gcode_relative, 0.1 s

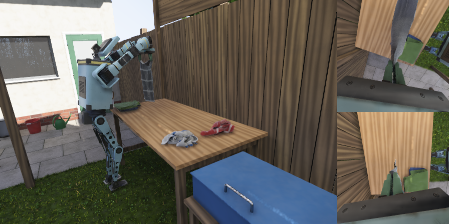R 548 -144 747, 0 -17 -99, -100 0 0, 4. L 548 92 747, -1 -1 -100, -100 2 1, 4. Base. Camera -612 -1937 776, 58 77 -28, 79 -61 -6

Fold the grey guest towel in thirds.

T2 G91 G1 X0.0 Y0.0 Z0.0 A0.0 B0.0 C0.0 S3.7
M100 (base) -1.0 -12.4 -0.2
